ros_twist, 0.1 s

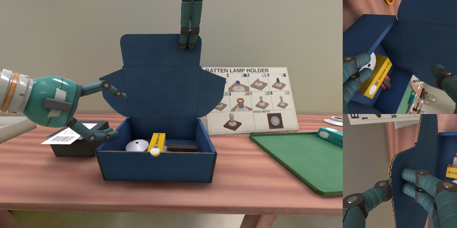R 562 -26 322, 53 1 -85, -85 -1 -53, 1, tips 0 -8 145, 12 10 146, -12 10 147. L 469 158 142, 71 -50 -49, 41 -28 87, 81, tips 0 51 146, 12 -47 147, -12 -47 147. Base. Head 2 22. Camera 200 3 255, 93 3 -38, 4 -100 0

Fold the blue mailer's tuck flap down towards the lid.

right_twist: {linear: {x: 0.005, y: 0.001, z: 0.006}, angular: {x: 0.00, y: 0.00, z: 0.00}}
right_gripper: {position: 0.000}
right_thumb: {thumb_x: 0.000, thumb_y: 0.000, thumb_z: 0.000}
right_index: {index_x: 0.000, index_y: 0.000, index_z: 0.000}
right_middle: {middle_x: 0.000, middle_y: 0.000, middle_z: 0.000}
left_twist: {linear: {x: 0.000, y: 0.000, z: 0.000}, angular: {x: 0.00, y: 0.00, z: 0.00}}
left_gripper: {position: 0.094}
left_thumb: {thumb_x: 0.000, thumb_y: 0.000, thumb_z: 0.000}
left_index: {index_x: 0.000, index_y: -0.017, index_z: 0.001}
left_middle: {middle_x: 0.000, middle_y: -0.013, middle_z: -0.006}
cmd_vel: {linear: {x: 0.000, y: 0.000}, angular: {z: 0.00}}
head: {pan: 0.00, tilt: 0.00}
